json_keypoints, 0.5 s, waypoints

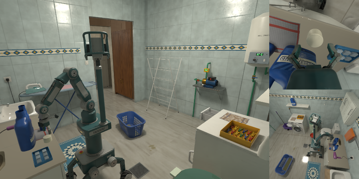R 409 124 921, -1 -1 -100, -31 95 -1, 70. Base. Camera 516 1332 1553, -61 -74 -29, -76 65 -2
{"arm": {"points": [410.1, 124.7, 1041.0, 423.3, 81.1, 921.3, 395.7, 166.6, 920.8]}, "base": [0.0, 0.0, 0.000]}

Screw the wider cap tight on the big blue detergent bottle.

{"arm": {"points": [418.4, 129.2, 984.5, 431.8, 85.6, 864.7, 404.2, 171.1, 864.2]}, "base": [-0.1, 0.1, 0.000]}
